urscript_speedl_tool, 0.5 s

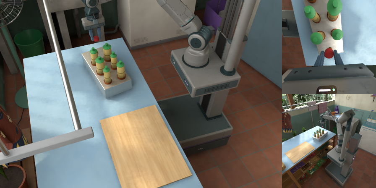R -247 888 1233, 1 100 -2, -91 1 -41, 31. Base. Camera 1896, 0 74 67, 100 0 0

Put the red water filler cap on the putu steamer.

speedl(in_tool([-0.053, 0.007, 0.149, 0.00, 0.01, -0.02]), a=5)
rq_move(207)
set_base([0.000, 0.000, 0.000])
